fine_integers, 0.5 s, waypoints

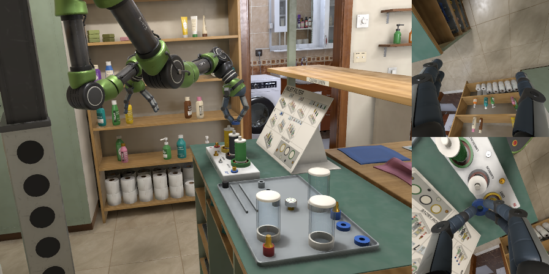R 606 67 1042, 0 -1 -100, -70 72 0, 13, tips 0 -16 145, 12 13 147, -12 16 147. L 344 462 1051, 17 10 -98, -78 62 -7, 126, tips 0 75 145, 12 -74 147, -12 -74 147. Base. Camera -96 -1131 1345, 42 87 -26, 90 -44 -5
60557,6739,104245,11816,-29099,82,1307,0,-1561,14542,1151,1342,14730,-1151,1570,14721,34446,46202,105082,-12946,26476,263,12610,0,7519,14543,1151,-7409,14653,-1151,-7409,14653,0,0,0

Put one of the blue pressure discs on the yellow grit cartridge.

61040,12833,103474,13550,-28382,-3,0,0,-441,14087,1152,367,14352,-1151,596,14344,34442,46205,105080,-12943,26473,265,12610,0,7519,14542,1152,-7410,14652,-1151,-7410,14652,0,1,0
